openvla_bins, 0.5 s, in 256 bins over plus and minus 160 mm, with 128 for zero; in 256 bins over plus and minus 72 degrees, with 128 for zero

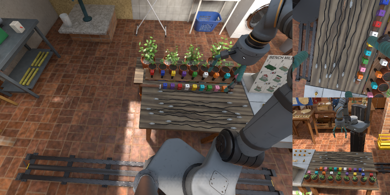R 372 -93 593, 0 48 88, -78 -55 30, 128. Base. Head 39 62. Camera 878, 0 -47 -88

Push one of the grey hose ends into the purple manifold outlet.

128 128 128 128 128 128 255 170 70 158 128 128
